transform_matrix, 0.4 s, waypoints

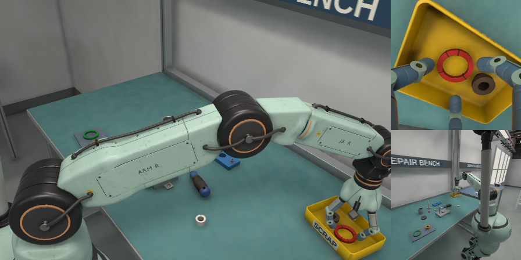R 576 -337 902, 0 1 -100, 28 96 1, 63, tips 0 -39 146, 34 19 146, -35 20 147. Base. Camera -145 -513 1591, 57 61 -55, 74 -67 3
matrix: -0.960 0.279 -0.001 0.576 0.279 0.960 0.008 -0.337 0.003 0.007 -1.000 0.902; gripper: 0.063; thumb: 0.000 -0.039 0.146; index: 0.034 0.019 0.146; middle: -0.035 0.020 0.147
base: 0.000 0.000 0.000

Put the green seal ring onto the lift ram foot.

matrix: -0.960 0.279 -0.004 0.575 0.279 0.960 0.009 -0.336 0.006 0.007 -1.000 0.938; gripper: 0.061; thumb: 0.000 -0.038 0.147; index: 0.033 0.020 0.147; middle: -0.034 0.019 0.147
